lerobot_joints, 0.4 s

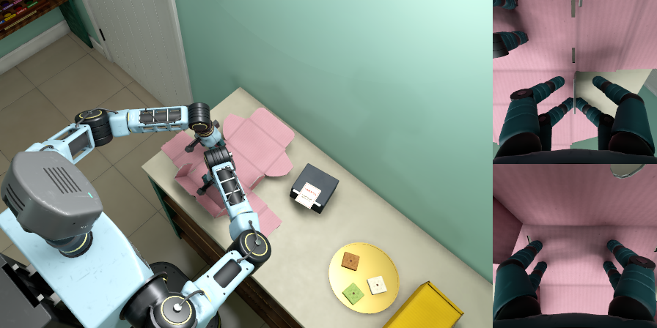R joints 58 4 -81 70 58 -84 -25, 462 31 16, 1 0 -100, 2 100 0, 92, tips 19 -54 131, 19 54 131, -19 53 131, -19 -53 131. L joints 52 29 -62 81 50 -84 -49, 553 156 52, 17 -1 -98, 5 100 0, 39, tips 19 33 131, 19 -22 130, -19 -6 130, -19 7 130. Torso joints 733. Base. Camera 104 -404 1270, 34 31 -89, 68 -74 1
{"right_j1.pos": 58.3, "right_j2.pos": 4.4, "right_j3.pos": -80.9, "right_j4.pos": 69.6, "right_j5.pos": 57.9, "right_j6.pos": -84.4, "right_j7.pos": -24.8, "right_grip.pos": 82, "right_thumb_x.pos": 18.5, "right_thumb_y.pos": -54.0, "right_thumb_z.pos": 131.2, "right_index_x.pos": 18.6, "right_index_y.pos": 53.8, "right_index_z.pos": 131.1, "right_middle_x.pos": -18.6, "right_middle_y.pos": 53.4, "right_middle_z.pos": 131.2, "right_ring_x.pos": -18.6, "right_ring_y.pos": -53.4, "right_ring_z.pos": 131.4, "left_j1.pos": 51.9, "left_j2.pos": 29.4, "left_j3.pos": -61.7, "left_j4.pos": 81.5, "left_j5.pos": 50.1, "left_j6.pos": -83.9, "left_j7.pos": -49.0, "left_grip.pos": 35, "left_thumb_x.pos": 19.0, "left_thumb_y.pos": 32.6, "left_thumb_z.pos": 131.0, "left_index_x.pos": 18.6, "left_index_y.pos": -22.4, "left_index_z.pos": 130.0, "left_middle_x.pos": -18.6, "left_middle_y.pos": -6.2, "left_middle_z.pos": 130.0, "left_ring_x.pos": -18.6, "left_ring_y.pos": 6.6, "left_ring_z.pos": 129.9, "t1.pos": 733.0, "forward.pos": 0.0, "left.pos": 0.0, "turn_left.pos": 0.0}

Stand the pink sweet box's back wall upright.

{"right_j1.pos": 57.4, "right_j2.pos": 4.3, "right_j3.pos": -81.4, "right_j4.pos": 68.2, "right_j5.pos": 57.4, "right_j6.pos": -83.0, "right_j7.pos": -25.2, "right_grip.pos": 69, "right_thumb_x.pos": 18.6, "right_thumb_y.pos": -47.6, "right_thumb_z.pos": 132.7, "right_index_x.pos": 18.6, "right_index_y.pos": 45.7, "right_index_z.pos": 132.7, "right_middle_x.pos": -18.6, "right_middle_y.pos": 52.2, "right_middle_z.pos": 131.8, "right_ring_x.pos": -18.6, "right_ring_y.pos": -52.8, "right_ring_z.pos": 132.1, "left_j1.pos": 47.6, "left_j2.pos": 36.0, "left_j3.pos": -61.3, "left_j4.pos": 96.6, "left_j5.pos": 49.7, "left_j6.pos": -87.5, "left_j7.pos": -42.0, "left_grip.pos": 35, "left_thumb_x.pos": 19.0, "left_thumb_y.pos": 32.1, "left_thumb_z.pos": 130.3, "left_index_x.pos": 18.6, "left_index_y.pos": -22.5, "left_index_z.pos": 129.9, "left_middle_x.pos": -18.6, "left_middle_y.pos": 23.4, "left_middle_z.pos": 109.1, "left_ring_x.pos": -18.6, "left_ring_y.pos": -22.7, "left_ring_z.pos": 110.0, "t1.pos": 732.2, "forward.pos": 0.0, "left.pos": 0.0, "turn_left.pos": 0.0}
